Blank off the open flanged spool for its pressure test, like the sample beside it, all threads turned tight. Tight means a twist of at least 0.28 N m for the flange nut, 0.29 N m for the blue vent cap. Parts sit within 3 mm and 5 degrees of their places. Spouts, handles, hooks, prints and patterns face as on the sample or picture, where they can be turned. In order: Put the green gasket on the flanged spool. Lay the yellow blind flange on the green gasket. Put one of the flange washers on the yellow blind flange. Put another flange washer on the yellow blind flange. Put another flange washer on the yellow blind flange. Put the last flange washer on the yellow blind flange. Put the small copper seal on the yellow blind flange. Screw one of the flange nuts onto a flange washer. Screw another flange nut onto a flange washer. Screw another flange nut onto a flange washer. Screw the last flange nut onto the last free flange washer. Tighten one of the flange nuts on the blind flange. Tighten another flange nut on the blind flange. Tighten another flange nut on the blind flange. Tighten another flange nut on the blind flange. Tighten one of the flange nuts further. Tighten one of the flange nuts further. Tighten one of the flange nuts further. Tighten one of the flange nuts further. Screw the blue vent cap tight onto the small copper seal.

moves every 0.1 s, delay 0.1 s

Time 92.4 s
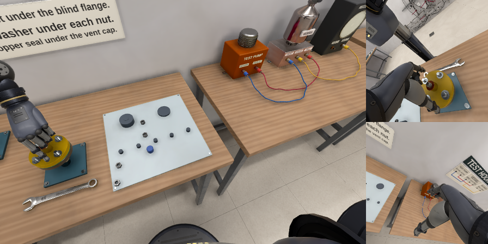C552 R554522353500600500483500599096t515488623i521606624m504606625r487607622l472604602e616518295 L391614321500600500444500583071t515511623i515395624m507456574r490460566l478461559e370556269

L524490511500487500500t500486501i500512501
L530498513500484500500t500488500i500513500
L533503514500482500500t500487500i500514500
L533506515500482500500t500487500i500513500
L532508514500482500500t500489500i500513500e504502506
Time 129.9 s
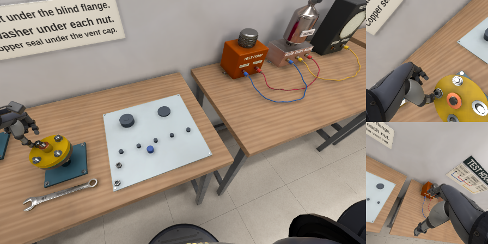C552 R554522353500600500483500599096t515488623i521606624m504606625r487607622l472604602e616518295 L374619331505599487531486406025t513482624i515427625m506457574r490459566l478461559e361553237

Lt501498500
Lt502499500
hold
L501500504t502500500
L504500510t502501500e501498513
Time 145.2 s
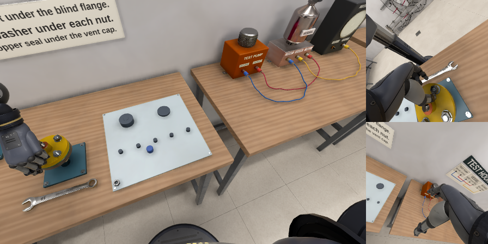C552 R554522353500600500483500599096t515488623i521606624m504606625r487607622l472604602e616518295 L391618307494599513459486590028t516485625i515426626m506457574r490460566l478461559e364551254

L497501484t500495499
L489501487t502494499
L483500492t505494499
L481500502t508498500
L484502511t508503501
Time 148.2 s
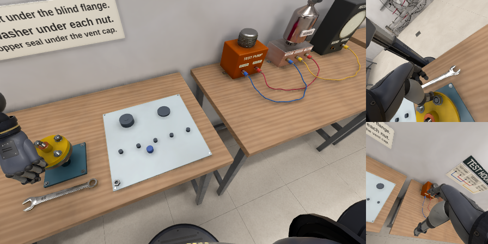C552 R554522353500600500483500599096t515488623i521606624m504606625r487607622l472604602e616518295 L392619302494599513459486590020t514477624i515426626m506457574r490460566l478461559e363552249

L491500499t504502500
L485499498
L484500503t501506501
L487501510t500507501
L495500515t498504501
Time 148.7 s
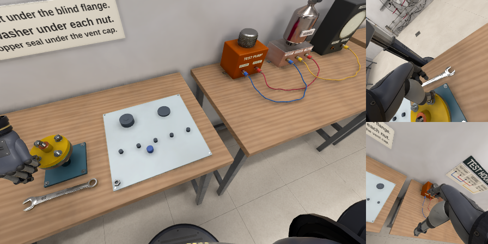C552 R554522353500600500483500599096t515488623i521606624m504606625r487607622l472604602e616518296 L386619303494599513459486590021t518478624i515426626m506457574r490460566l478461559e363552248

L503500517t497503500
L511500512t497500500
L516500505e502497508
L515499497
L512499489
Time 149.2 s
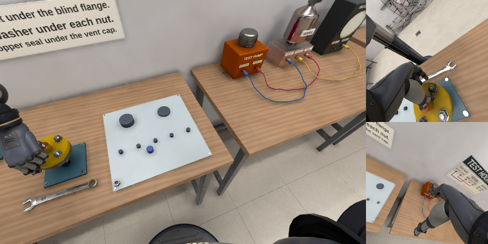C552 R554522353500600500483500599096t515488623i521606624m504606625r487607622l472604602e616518295 L390619309494599513459486590026t515482625i515426626m506457574r490460566l478461559e364552254

L505500484t500497500
L497500484
L489500487t503496500
L484501493t504496500
L482501502t507500500
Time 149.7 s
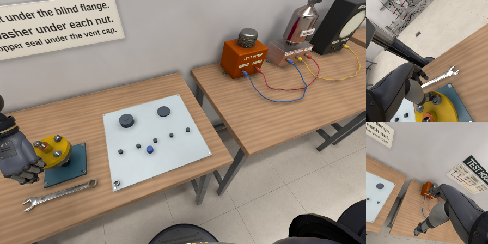C552 R554522353500600500483500599096t515488623i521606624m504606625r487607622l472604602e615518295 L390619302494599513460486590020t510476624i515426626m506457574r490460566l478461559e362552249

L484501510t507504500
L492501517t505507501
L501501519t501509501
L511500514t498507501
L516500506t497505500
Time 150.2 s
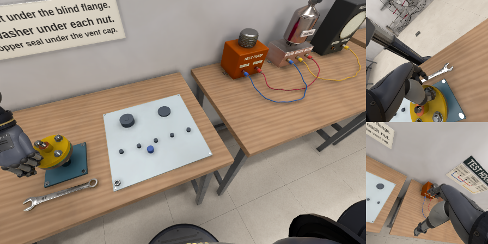C552 R554522353500600500483500599096t515488623i521606624m504606625r487607622l472604602e616518295 L386619308494599512459486590023t519480624i515426626m506457574r490460566l478461559e364552252

L515499496
L512499489t497500500
L504500485t498497500
L497501484t499496500
L490500487t502494500
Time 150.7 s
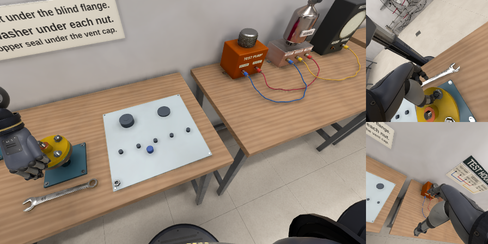C552 R554522353500600500483500599096t515488623i521606624m504606625r487607622l472604602e616518295 L392619304494599513459486590029t511485624i515426626m506457574r490460566l478461559e364552252

L483500492t505494500
L481501501t509496500
L482501510t511502501e501497506
L491502517t508507502e503497514
L501501519t503508502
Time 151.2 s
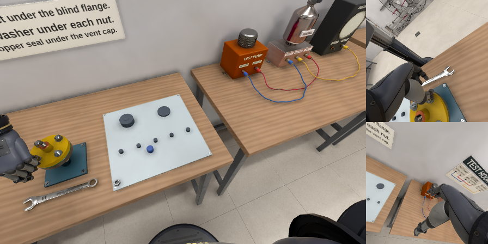C552 R554522353500600500483500599096t515488623i521606624m504606625r487607622l472604602e616518296 L385619305494599513459486590017t518474624i515426626m506457574r490460566l478461559e363552249

L511499514t500505501
L516499506t497504500
L515500496t496502500
L512500489t496499499
L505500485t497497499
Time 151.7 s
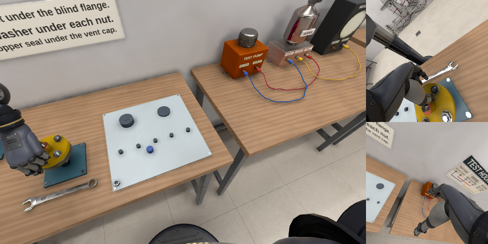C552 R554522353500600500483500599096t515488623i521606624m504606625r487607622l472604602e616518295 L391619307494599513459486590028t516484625i515426626m506457574r490460566l478461559e364552254

L498500484t499495499
L497500488t501493500
Lt504493500
Lt505496500
Lt505498500
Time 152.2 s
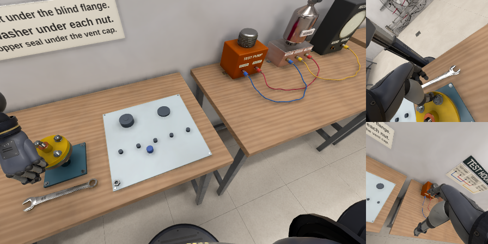C552 R554522353500600500483500599096t515488623i521606624m504606625r487607622l472604602e616518295 L392619302494599513459486590021t513478624i515426626m506457574r490460566l478461559e363552249

Lt504500500
Lt503502500
L495500499
L488500497t501504501
L485500500t501505501
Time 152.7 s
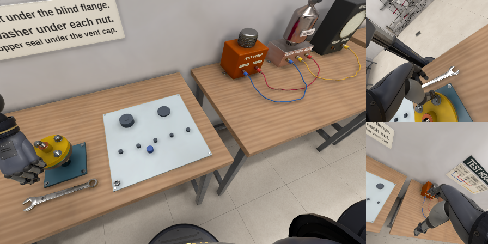C552 R554522353500600500483500599096t515488623i521606624m504606625r487607622l472604602e616518295 L390619302494599513459486590019t516475623i515426626m506457574r490460566l478461559e363552249

L485500507t500507501
L490500514t499508501
L499500517
L508500515t498503500
L514500509t498499500
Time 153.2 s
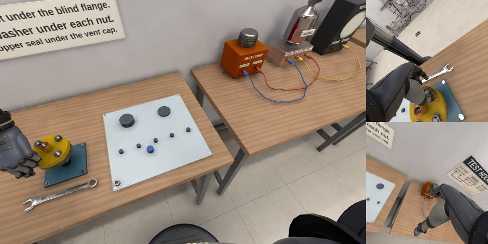C552 R554522353500600500483500599096t515488623i521606624m504606625r487607622l472604602e616518295 L386619307494599512459486590026t517482625i515426626m506457574r490460566l478461559e364552251

L516500501t498497500
L514500493t499497500e499496498
L508500487
L501499483t501498500
L494500484t502496500
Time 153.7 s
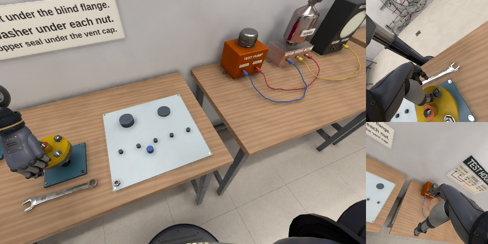C552 R554522353500600500483500599096t515488623i521606624m504606625r487607622l472604602e616518295 L392619305494599513459486590026t512483625i515426626m506457574r490460566l478461559e364551253

L486500489
L482500497t506498500
L482501507t507502500
L488501514t505505500
L497500518t502507501
